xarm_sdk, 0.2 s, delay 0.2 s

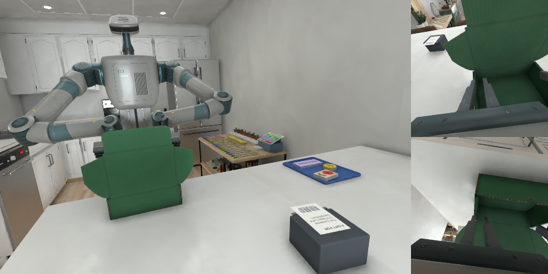R 660 -130 1034, 76 -4 -65, 5 100 0, 22. L 672 66 1034, 76 -4 -65, -5 -100 0, 22. Base. Camera 1424 -58 1325, -92 33 -22, 35 93 -6
right.set_servo_cartesian([659.9, -130.4, 1033.6, -179.9, 49.5, 177.4])
right.set_gripper_position(143)
left.set_servo_cartesian([672.1, 66.5, 1033.6, -179.8, -49.8, -3.0])
left.set_gripper_position(144)
base.move(0.0, 0.0, 0.0)

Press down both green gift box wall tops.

right.set_servo_cartesian([658.9, -127.4, 1034.3, -179.8, 49.6, 177.5])
left.set_servo_cartesian([670.3, 63.5, 1033.9, -179.7, -49.9, -3.0])
base.move(0.1, 0.0, 0.0)
